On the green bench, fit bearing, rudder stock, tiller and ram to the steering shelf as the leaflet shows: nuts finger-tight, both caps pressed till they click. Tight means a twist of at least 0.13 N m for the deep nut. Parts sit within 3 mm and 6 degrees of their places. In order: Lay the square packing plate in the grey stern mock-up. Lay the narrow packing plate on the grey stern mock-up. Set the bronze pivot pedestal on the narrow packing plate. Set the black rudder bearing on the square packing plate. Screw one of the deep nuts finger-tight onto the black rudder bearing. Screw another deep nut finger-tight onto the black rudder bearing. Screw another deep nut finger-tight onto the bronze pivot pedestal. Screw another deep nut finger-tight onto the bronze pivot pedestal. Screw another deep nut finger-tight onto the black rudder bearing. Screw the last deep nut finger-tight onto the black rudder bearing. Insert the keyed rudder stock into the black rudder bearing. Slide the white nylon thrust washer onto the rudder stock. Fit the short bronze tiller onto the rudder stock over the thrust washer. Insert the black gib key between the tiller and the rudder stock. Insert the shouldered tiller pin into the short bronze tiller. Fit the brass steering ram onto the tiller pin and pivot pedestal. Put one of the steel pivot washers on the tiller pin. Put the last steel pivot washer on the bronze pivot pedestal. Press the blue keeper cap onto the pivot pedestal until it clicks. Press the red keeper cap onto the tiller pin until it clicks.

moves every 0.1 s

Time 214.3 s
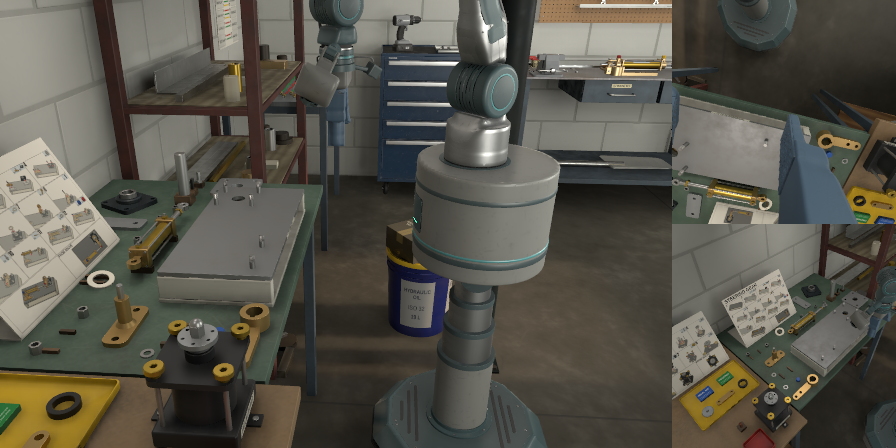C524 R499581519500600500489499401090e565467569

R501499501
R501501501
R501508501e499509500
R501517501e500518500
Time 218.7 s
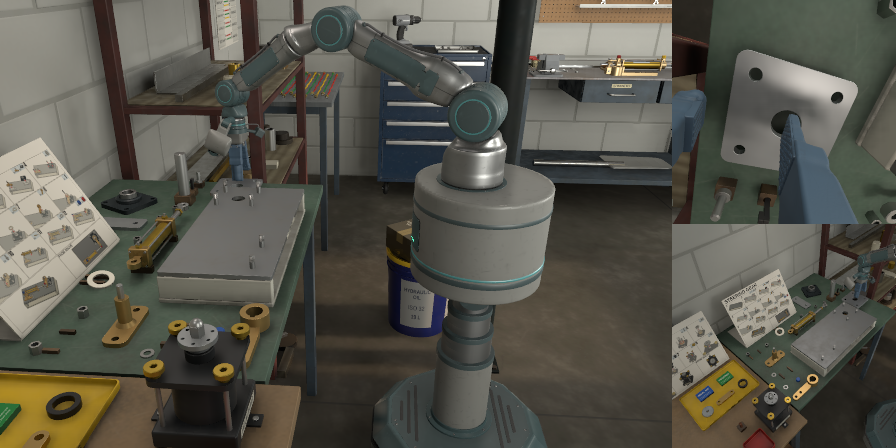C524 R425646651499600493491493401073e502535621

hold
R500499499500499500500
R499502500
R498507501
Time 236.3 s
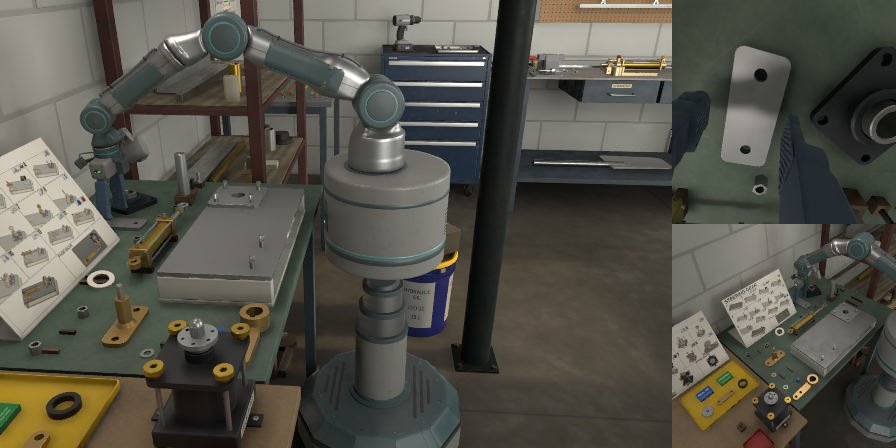C524 R353649600501600508514492599070e435537604

hold
hold
hold
R505506499500498500500
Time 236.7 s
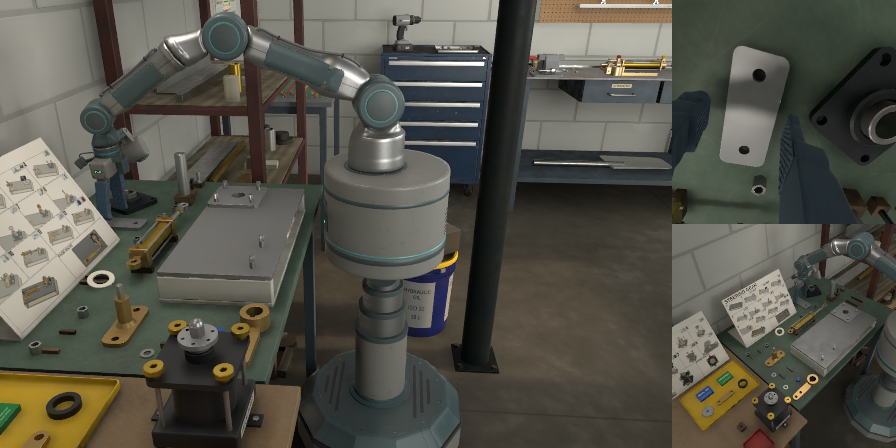C524 R353649601501600508514492599070e435537604

R508513497500497500500
R506514498
R502509500
R501506501
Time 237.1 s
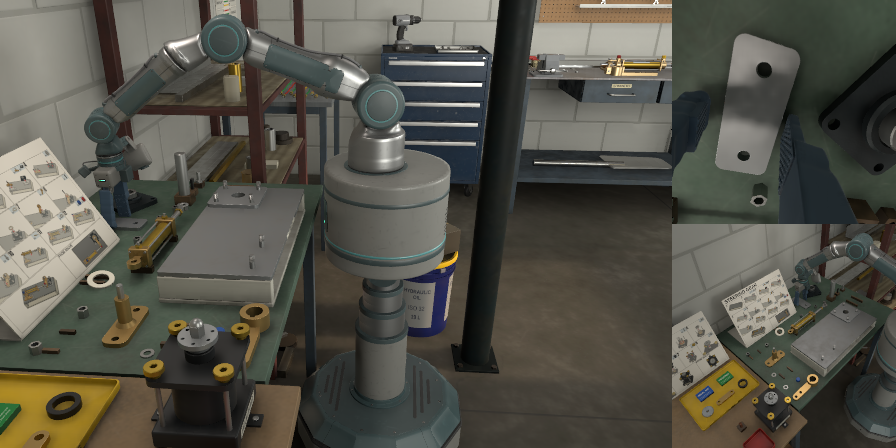C524 R355655600501600508511491599070e434539604

R501504501500500501500
R502504501
R502503500
R501501500
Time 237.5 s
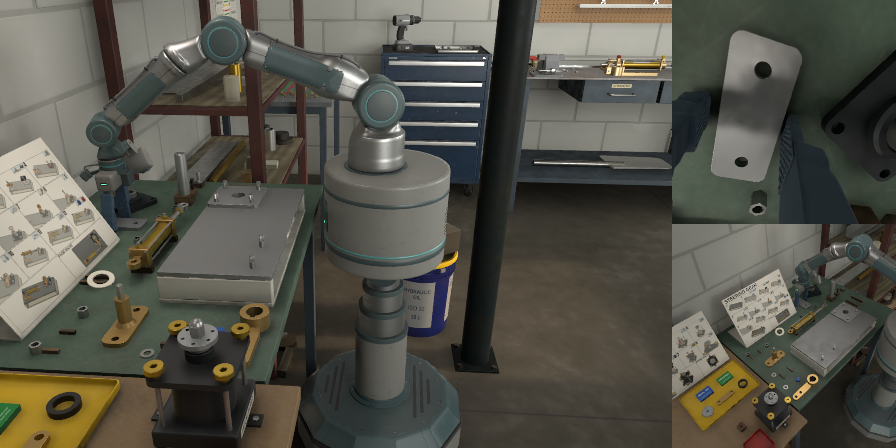C524 R355657600501600508511491599070e434540604

hold
R501500501500500500460
R501500501500500500460
R501500501500500500460
hold
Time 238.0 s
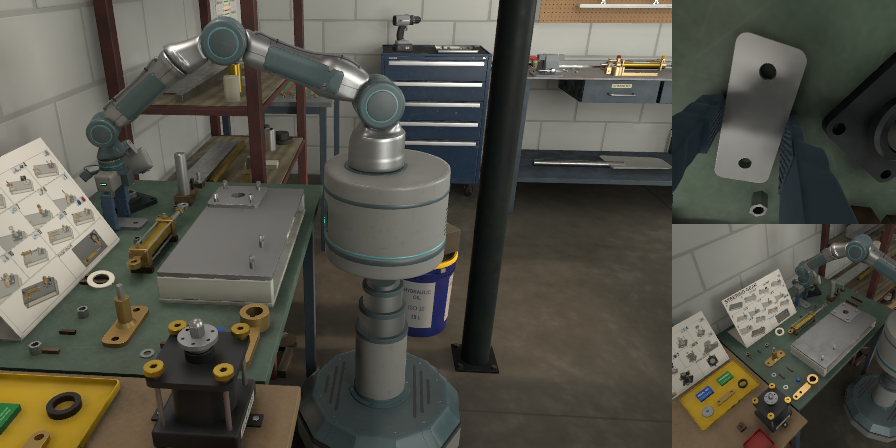C524 R355657600500600508511492599057e434540603

R501500501500500500460
R501500501501500500490
R501500501501500500490
R501500501501500500490
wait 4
R502492501
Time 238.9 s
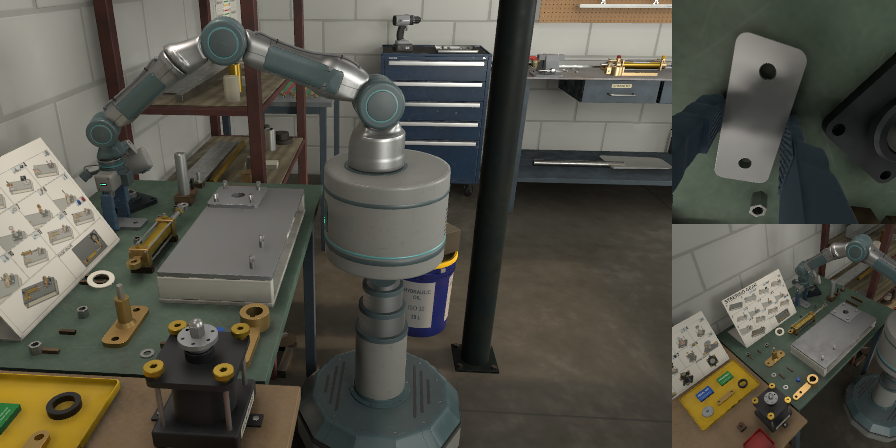C524 R355657600500600508511492599057e434540604

R503483499501501500500
R510468490500505500500
R519458481499510500500
R525454475500512500500
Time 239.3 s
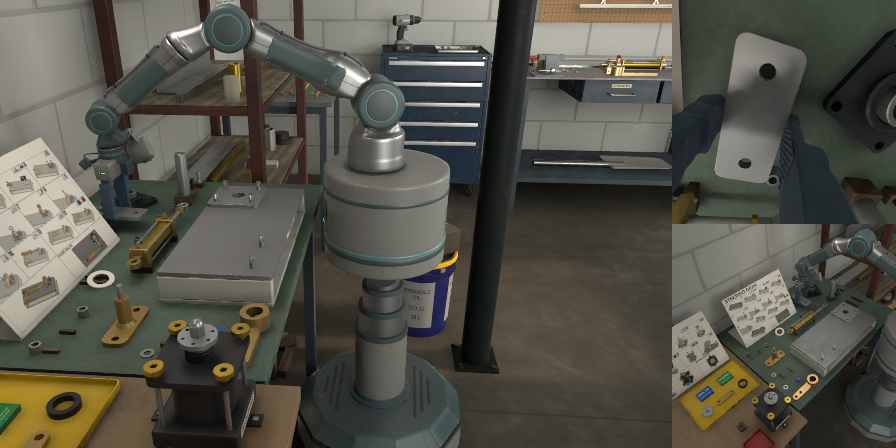C524 R359646596501600509519491598057e439531602

R527456472500514499500
R531462468500516499500
R534470464499518499500
R538479460499520500500
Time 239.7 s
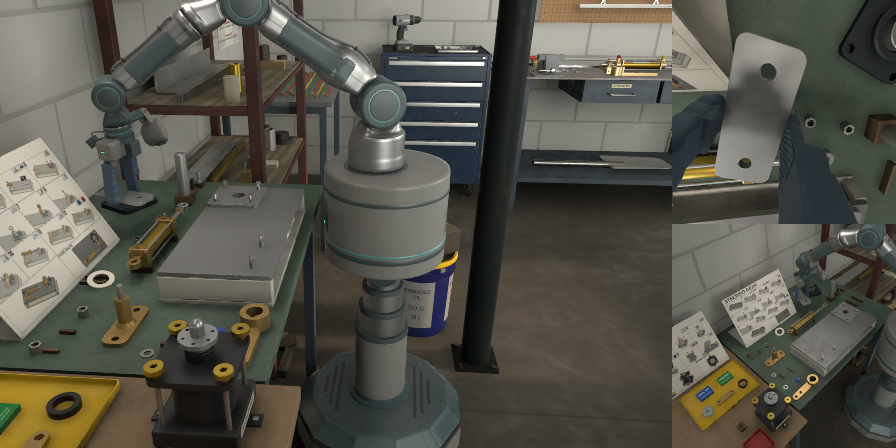C524 R370632584503600509538491592057e449516595

R539486458500521500500
R540491458500521499500
R540492458499521499500
R540492458499521499500
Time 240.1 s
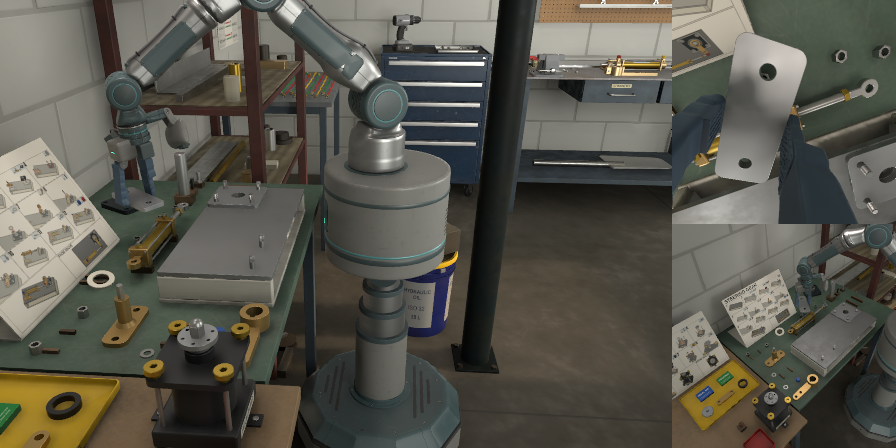C524 R388626563505600507568491573057e459509587

R540491457499521500500
R540492457499521500500
R540492458499521500500
R539491458499521500500
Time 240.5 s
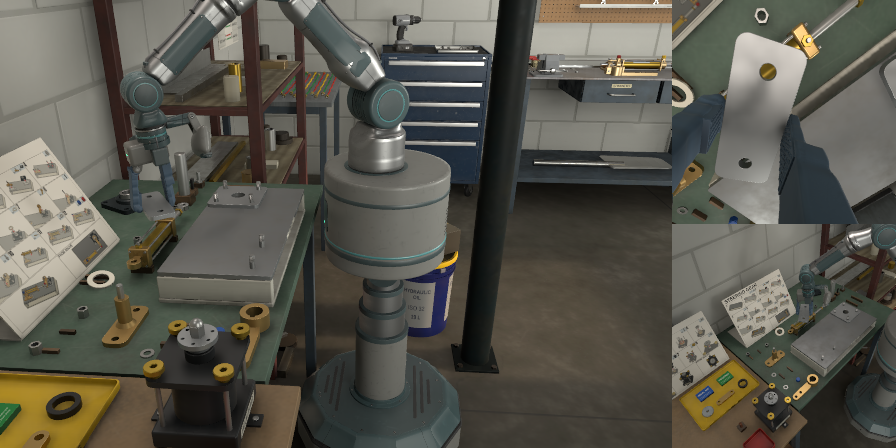C524 R403624546506600505586492551057e468503580

R539491458499521500500
R539490457499521500500
R539489458499521500500
R538487459499520499500
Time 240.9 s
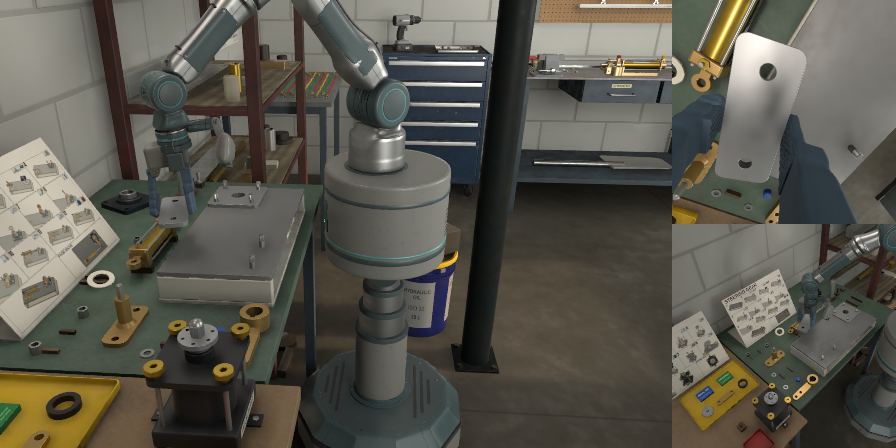C524 R420620527507600503597492521057e478500573

R536485461499519499500
R530486468500516500500
R522489478499511500500
R511493489499505500500
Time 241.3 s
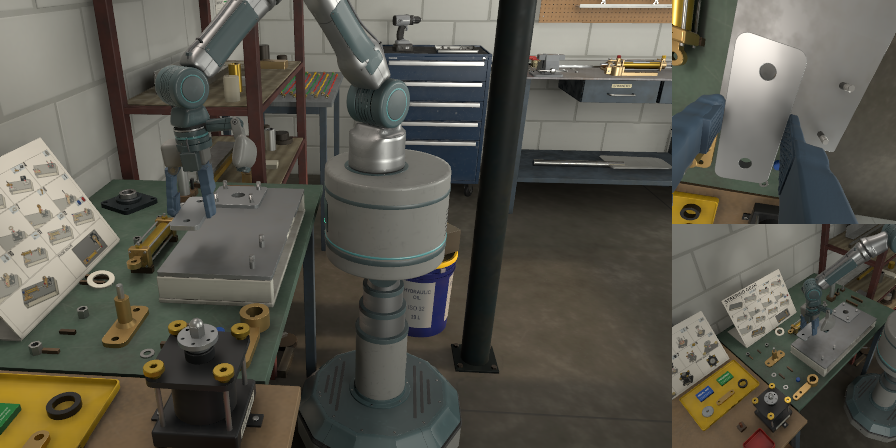C524 R435615511508600500599492494057e485498569

R503496497
hold
hold
R512504502
